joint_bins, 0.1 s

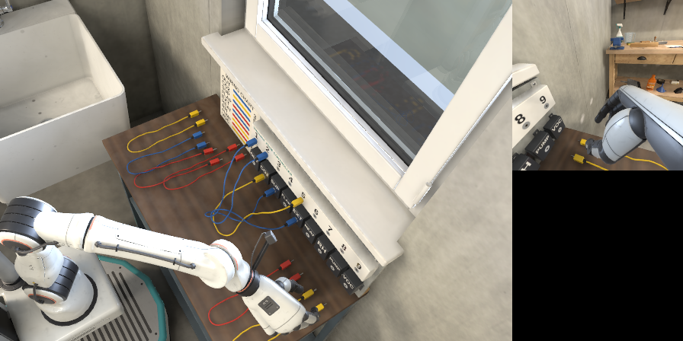R joints 42 4 97 -24 34 63, 583 -456 146, 62 -1 -79, -2 -100 0, 24, tips 21 35 176, 22 98 178, 9 62 106, -14 57 94, -30 55 84. Torso joints 179. Base. Camera 226 -631 1248, 35 43 -83, 83 -56 7

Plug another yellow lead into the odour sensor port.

128 132 133 123 117 139 46 128 128 128 128 128 128 128 128 128 128 128 128 128 128 128 128 128 128 128
